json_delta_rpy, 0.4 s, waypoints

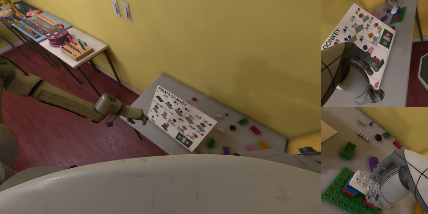R 126 -377 75, -1 -1 -100, 71 -71 0, 25, tips 15 30 133, 25 71 135, 7 71 135, -11 47 60. L 394 108 198, 0 0 -100, 0 100 0, 42, tips 14 -22 134, 26 -80 135, 7 -80 135, -11 -43 71. Base. Camera 119 -6 851, 50 -3 -87, -7 -100 0

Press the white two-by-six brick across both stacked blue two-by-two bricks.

{"right": {"position": {"x": 0.7, "y": 0.0, "z": -7.5}, "rotation": {"roll": -0.4, "pitch": 0.3, "yaw": 0.6}, "grip": 0.10, "thumb": {"thumb_x": 0.0, "thumb_y": 35.0, "thumb_z": -14.0}, "index": {"index_x": -1.9, "index_y": -18.0, "index_z": -6.0}, "middle": {"middle_x": -1.2, "middle_y": -18.0, "middle_z": -7.8}, "ring": {"ring_x": 0.0, "ring_y": -0.6, "ring_z": 0.1}}, "left": {"position": {"x": 0.2, "y": 0.0, "z": 0.0}, "grip": 0.41, "thumb": {"thumb_x": -0.3, "thumb_y": 0.4, "thumb_z": 0.2}, "index": {"index_x": 0.0, "index_y": -0.4, "index_z": 0.0}, "middle": {"middle_x": -0.1, "middle_y": -0.3, "middle_z": -0.1}, "ring": {"ring_x": 0.0, "ring_y": 0.0, "ring_z": 0.1}}, "base": {"forward": -0.1, "left": 0.0, "turn_left": 0.0}}
